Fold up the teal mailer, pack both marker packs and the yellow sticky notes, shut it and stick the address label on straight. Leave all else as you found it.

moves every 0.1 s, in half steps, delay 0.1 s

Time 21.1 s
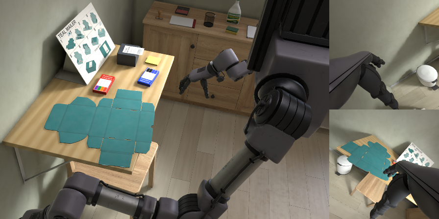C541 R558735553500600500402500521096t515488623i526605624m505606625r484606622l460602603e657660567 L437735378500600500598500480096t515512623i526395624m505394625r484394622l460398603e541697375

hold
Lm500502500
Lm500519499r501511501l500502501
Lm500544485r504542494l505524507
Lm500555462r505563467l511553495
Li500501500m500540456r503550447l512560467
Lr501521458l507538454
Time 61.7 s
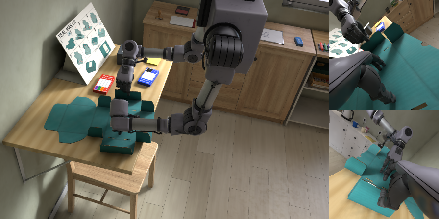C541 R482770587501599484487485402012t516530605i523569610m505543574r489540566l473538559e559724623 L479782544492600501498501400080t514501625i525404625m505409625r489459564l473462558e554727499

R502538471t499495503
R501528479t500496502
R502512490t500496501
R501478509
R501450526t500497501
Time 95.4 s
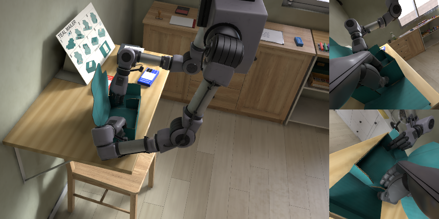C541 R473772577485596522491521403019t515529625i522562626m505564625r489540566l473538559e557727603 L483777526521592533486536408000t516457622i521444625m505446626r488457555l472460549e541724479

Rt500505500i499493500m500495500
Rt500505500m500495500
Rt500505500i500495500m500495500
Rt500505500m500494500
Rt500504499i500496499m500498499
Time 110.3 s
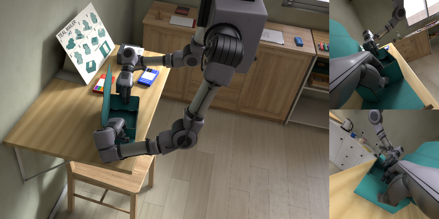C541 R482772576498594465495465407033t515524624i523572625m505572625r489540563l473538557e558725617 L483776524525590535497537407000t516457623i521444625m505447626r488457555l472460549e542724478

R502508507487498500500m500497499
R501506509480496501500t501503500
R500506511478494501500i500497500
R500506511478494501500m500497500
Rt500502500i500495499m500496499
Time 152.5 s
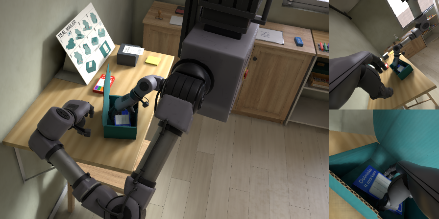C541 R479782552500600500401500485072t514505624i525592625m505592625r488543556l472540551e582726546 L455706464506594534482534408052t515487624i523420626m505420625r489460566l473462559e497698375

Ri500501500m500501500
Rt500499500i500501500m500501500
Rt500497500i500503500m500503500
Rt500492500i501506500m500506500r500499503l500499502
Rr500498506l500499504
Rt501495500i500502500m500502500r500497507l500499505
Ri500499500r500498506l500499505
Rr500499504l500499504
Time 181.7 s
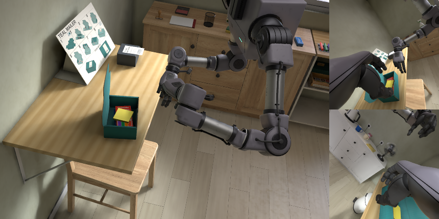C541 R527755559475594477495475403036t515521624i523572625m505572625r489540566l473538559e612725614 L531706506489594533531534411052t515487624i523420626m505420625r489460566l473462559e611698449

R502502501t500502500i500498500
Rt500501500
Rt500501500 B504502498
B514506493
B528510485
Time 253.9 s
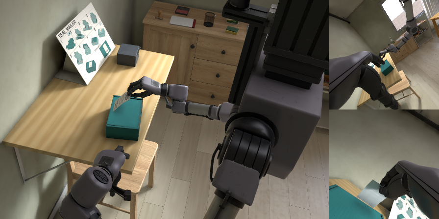C541 R487745556417556502444417498000t515541624i521552625m505552625r488543556l472540550e604723514 L488706413506594533482534408096t515513623i526395624m505393625r489460566l473462559e529698324

R506514500
R513516500
R517524500
R520530499
R520536499
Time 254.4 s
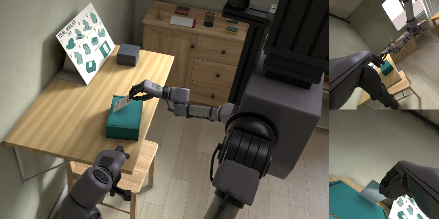C541 R490750556417556502444417498000t515541624i521552625m505552625r488543556l472540550e604723513 L488706413506594533482534408096t515513623i526395624m505393625r489460566l473462559e529698324

R517540500
R511540500
R507538498501500498500t501505498i500495498m500498499
R500520500499500485500t500502499i500498499m500499499
R494502500498502470500t500499500i500501500m500501500
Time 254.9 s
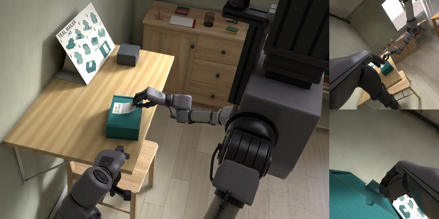C541 R494760556417556502444417498000t515541624i521552625m505552625r488543556l472540550e603723512 L488706413506594533482534408096t515513623i526395624m505393625r489460566l473462559e529698324

R489492500499502461500
R487492500499500461500
R487492502499500463500t500499500i500501500m500501500
R487492502497502461500t500498500i500502500m500502500
R487496500497502463500t500494500i500505500m500505500
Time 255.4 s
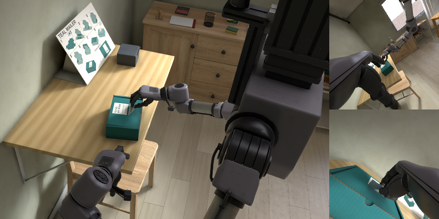C541 R492761556440580502420440499000t515540623i521554625m505553625r488543556l472540550e606721518 L488706413506594533482534408096t515513623i526395624m505393625r489460566l473462559e529698324

R485498501499500463500t500495501i500503500m500503500r500499503l500499503
R485500499497500461500t500491501i500505500m500505500r500498504l500498504
R487504502497500461500t500491501r500499505l500498505
R487508502497500461500t500486501i501506500m500506500r500499505l500499504
R489512500497502461500t499489502i500503501m500503501r500499505l500499504
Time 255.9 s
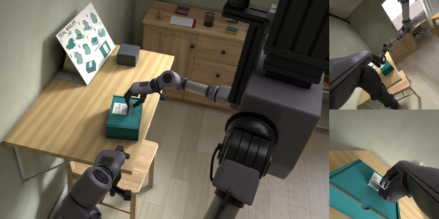C541 R489760556471596502404471501010t516535623i522559625m505559625r488541560l473538554e600715529 L488706413506594533482534408096t515513623i526395624m505393625r489460566l473462559e529698324

R487512502497502461500t499488501i501505500m500505500r500499504l500499503
R487508500497500461500t499493501m500504500l500500502
R487506500499500461500t499492500i501507500m500507500
R489508500500500466500t499491499i501509500m500508500r500500501l500500501
R501506498500500477500t500490499i501509500m500508500
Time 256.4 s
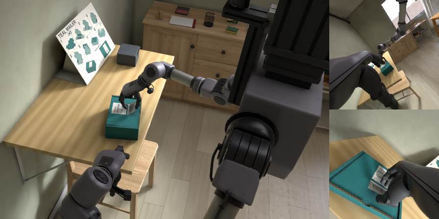C541 R487763556507600500400507503034t515518625i522567625m505567625r489540565l473538559e583712530 L488706413506594533482534408096t515513623i526395624m505393625r489460566l473462559e529698324

R516502497
R531502496t500494500i501506501m500504501
R539504497t500502500i500505501
R541506498t500508500i500501500m500501500
R543508499t500507500i500498500m500498499
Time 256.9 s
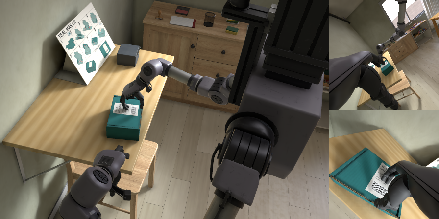C541 R492763556517599500401517503051t515510624i523577625m505575626r489540566l473537559e583711531 L488706413506594533482534408096t515513623i526395624m505393625r489460566l473462559e529698324

R544508497t500509500i500495500m500496499r500500498l500500498
R537506499t501511499i499493500m500494499r500500497
R503506499t501510499r500500497l500500497
R461504501t500497500i500503500m500503500r500500502l500500502
R441500500m500505501
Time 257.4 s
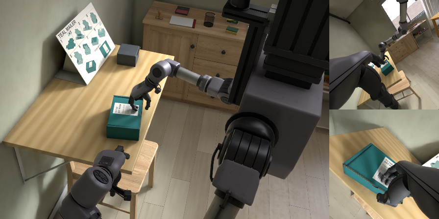C541 R500764556517599500402517503030t516525623i522569625m505570624r489540563l473537557e591712532 L488706413507594533482534408096t515513623i526395624m505393625r489460566l473462559e529698324

R438500501i501510501
R440502501500500500500i501509501
R440502501i501509501m500503501
R441502500i501509501
R445502499i501509501m500504501
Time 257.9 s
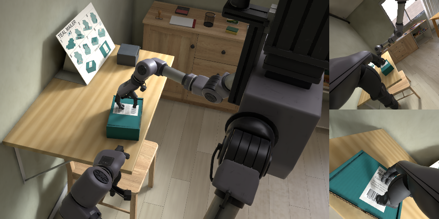C541 R483763556517598499402517503040t515519624i523573625m505573625r489540566l473538560e573709530 L488706413506594533482534408096t515513623i526395624m505393625r489460566l473462559e529698324

R467504498
R490504498
Ri501507501
hold
hold
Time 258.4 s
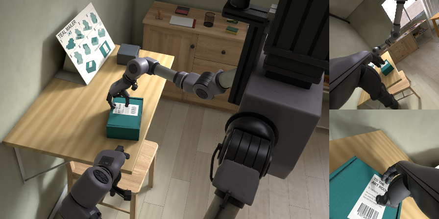C541 R476763556517599500402517503042t515518624i523576625m505576625r489540566l473538560e565705529 L488706413506594533482534408096t515513623i526395624m505393625r489460566l473462559e529698324

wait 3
Ri501506501
R501504498m500501500
R500484500
R502462501t500498501i501508501m500502500
R505448504500502500500t500494501i500504500m500504500
R511450504t500491500i500504499m500507500
R519456507t500490500i500505499m500510500
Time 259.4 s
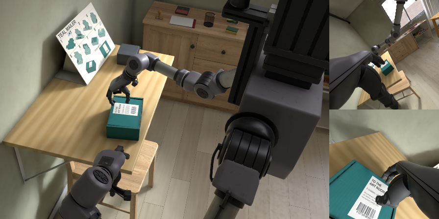C541 R476756557517599500402517504050t515516625i524583626m505578625r489540566l473538560e566705530 L488706413506594533482534408096t515513623i526395624m505393625r489460566l473462559e529698324

R524460509497502501500t500489500i501507500m500511500
R527462512t500489500i501509500m500511500
R529462513499502502500t500489500i501510500m500511500
R531464514t500489500i501511500m500511500
R534466512t500489499i501510500m500511500
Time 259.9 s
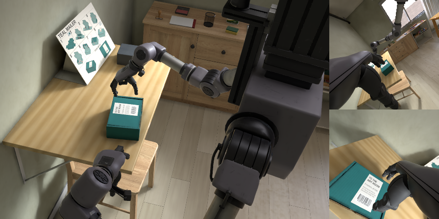C541 R483745559516599499401516505081t515499625i525594626m505595626r489540566l473538560e573705535 L488706413506594533482534408096t515513623i526395624m505393625r489460566l473462559e529698324

R533466514i501507499m500508500
R533470514t500496499
R533470514
R533470514499498497500
R535470515
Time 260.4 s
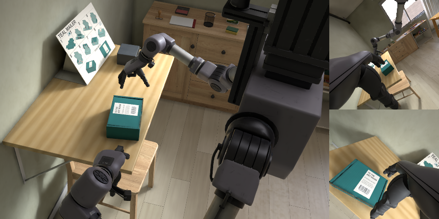C541 R492736563515599499401516505096t515488623i526605624m505606626r489540566l473538560e582703541 L488706413506594533482534408096t515513623i526395624m505393625r489460566l473462559e529698324

R534472512501496496500
R523482508
hold
hold
hold
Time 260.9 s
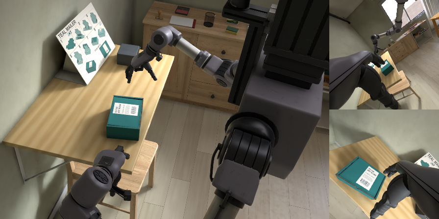C541 R499730565517598500402517503096t515488623i526606624m505606626r489540566l473538560e587700546 L488706413506594533482534408096t515513623i526395624m505393625r489460566l473462559e529698324

hold
hold
hold
R499500502
hold
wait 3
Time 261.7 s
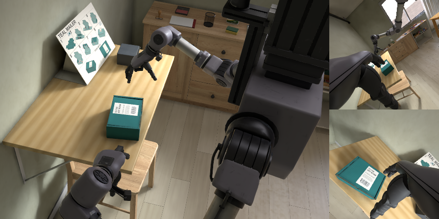C541 R499730566518598500402518503096t515488623i526606624m505606626r489540566l473538560e587700546 L488706413506594533482534408096t515513623i526395624m505393625r489460566l473462559e529698324

hold
hold
hold
hold
hold
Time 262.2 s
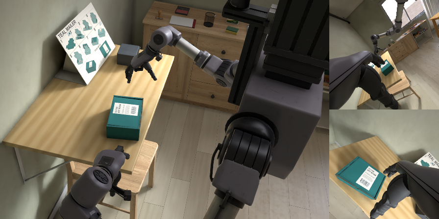C541 R499730566518598500402518503096t515488623i526606624m505606626r489540566l473538560e587700546 L488706413506594533482534408096t515513623i526395624m505393625r489460566l473462559e529698324

done
